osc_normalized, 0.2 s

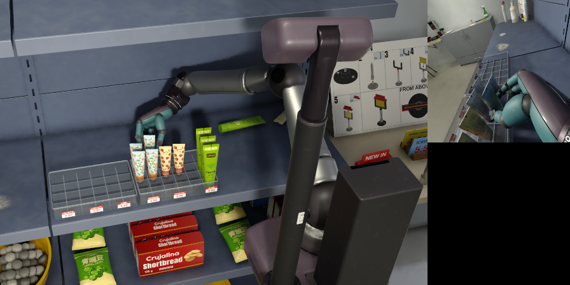R 481 346 937, -79 19 -59, 24 97 0, 12, tips 15 28 124, 16 64 125, 7 45 63, -10 43 56, -22 42 51. Base. Camera -769 577 1967, 74 -25 -62, -29 -96 4

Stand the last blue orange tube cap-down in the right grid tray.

[-0.002, 0.000, -0.057, 0.000, 0.000, 0.000, 1.00, 0.000, 0.000, 0.000, 0.000, 0.000, 0.000, 0.000, 0.000, 0.000, 0.000, 0.000, 0.000, 0.000, 0.000, 0.000, 0.000, 0.000, 0.000]
